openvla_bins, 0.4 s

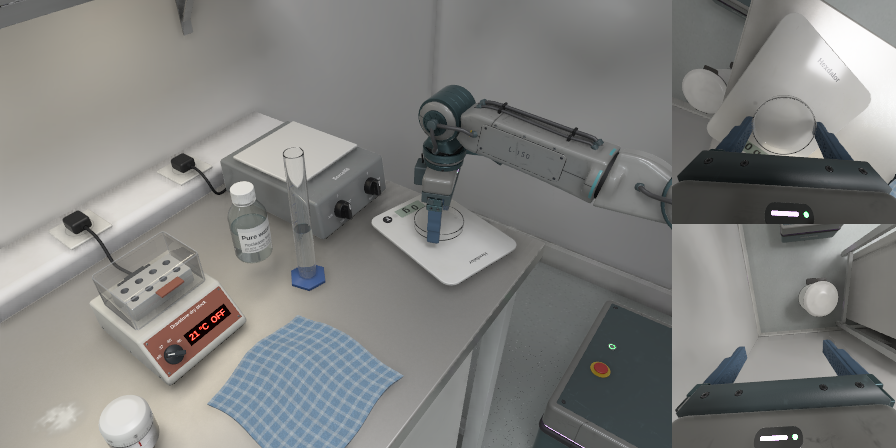R 398 -609 1296, 6 77 63, -63 51 -58, 110. L 183 -9 954, 6 78 63, -33 61 -72, 87. Camera 649, -5 -78 -63

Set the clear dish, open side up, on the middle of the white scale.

128 128 128 128 128 128 255 128 135 133 128 128 128 183
